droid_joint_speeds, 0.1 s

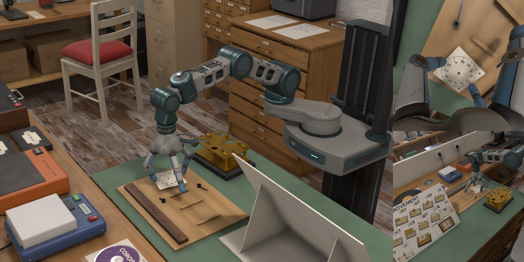R joints 61 -68 56 52 0 72 16, 657 -83 858, 0 0 -100, 99 -16 0, 78, tips 0 -49 158, 124 0 138, 0 49 158, -124 0 138. Torso joints 543. Base. Camera 1292 1094 1725, -47 -75 -47, -84 54 -1

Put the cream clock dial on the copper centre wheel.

[0.01, -0.01, 0.03, 0.02, 0.00, -0.04, 0.00, 0.51, 0.000, 0.000, 0.000, 0.000, 0.000, 0.000, 0.000, 0.000, 0.000, 0.000, 0.000, 0.000, 0.000, 0.000, 0.000, 0.00]
